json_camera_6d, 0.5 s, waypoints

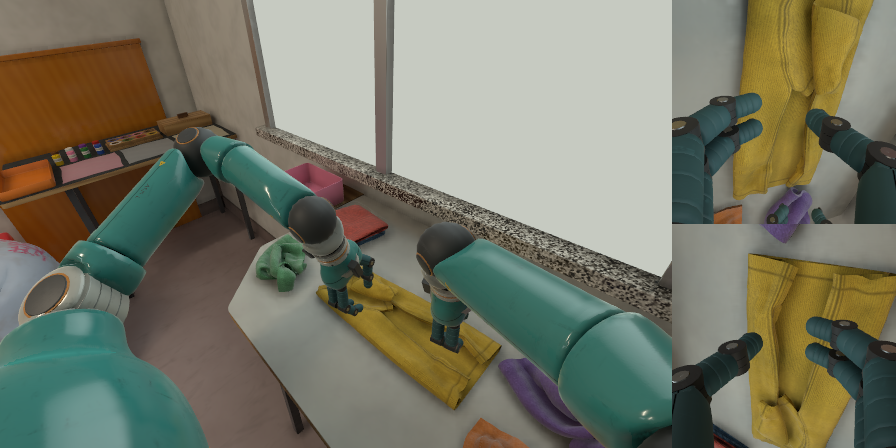R 213 178 591, 32 62 72, -53 74 -40, 33, tips 0 -26 146, 12 25 147, -12 25 147. L 48 137 668, 35 61 71, 56 -75 36, 34, tips 0 26 146, 12 -25 147, -12 -25 147. Base. Camera 598, -8 -83 -56
{"right": {"position": [0.213, 0.178, 0.591], "rotation": [0.782, 0.256, -0.568, -0.534, 0.744, -0.402], "gripper": 0.033, "thumb": [0.000, -0.026, 0.146], "index": [0.012, 0.025, 0.147], "middle": [-0.012, 0.025, 0.147]}, "left": {"position": [0.048, 0.137, 0.668], "rotation": [-0.752, -0.266, 0.604, 0.556, -0.747, 0.364], "gripper": 0.034, "thumb": [0.000, 0.026, 0.146], "index": [0.012, -0.025, 0.147], "middle": [-0.012, -0.025, 0.147]}, "base": [0.000, 0.000, 0.000]}

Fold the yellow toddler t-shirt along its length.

{"right": {"position": [0.266, 0.171, 0.614], "rotation": [0.985, -0.029, -0.170, -0.111, 0.645, -0.756], "gripper": 0.031, "thumb": [0.000, -0.024, 0.145], "index": [0.012, 0.024, 0.146], "middle": [-0.012, 0.023, 0.147]}, "left": {"position": [0.138, 0.200, 0.597], "rotation": [-0.913, -0.124, 0.390, 0.376, -0.628, 0.682], "gripper": 0.031, "thumb": [0.000, 0.024, 0.145], "index": [0.012, -0.024, 0.147], "middle": [-0.012, -0.024, 0.147]}, "base": [0.000, 0.000, 0.000]}
